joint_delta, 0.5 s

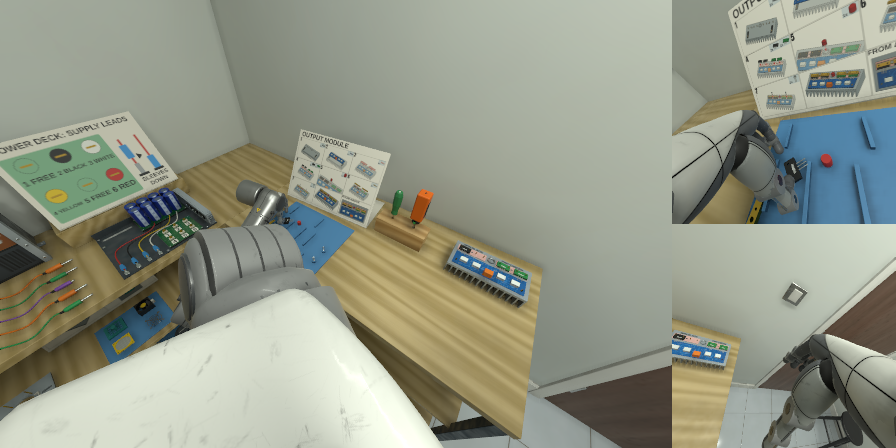R joints 94 49 -59 108 -109 96 -104, 560 -47 405, 0 0 -100, 100 0 0, 104, tips 9 -10 133, 25 112 135, 7 113 135, -11 113 131. L joints -26 28 50 108 33 -70 23, 212 769 37, 14 -6 -99, -51 -86 -2, 21, tips 15 -25 122, 17 -77 123, 7 -47 80, -11 -44 71. Torso joints 759. Base. Head 63 45. Camera 90 75 661, 32 63 -70, 89 -46 0

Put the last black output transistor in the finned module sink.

L509494487478488515494505t500503500i500497500m500500500r500499499 B500500500
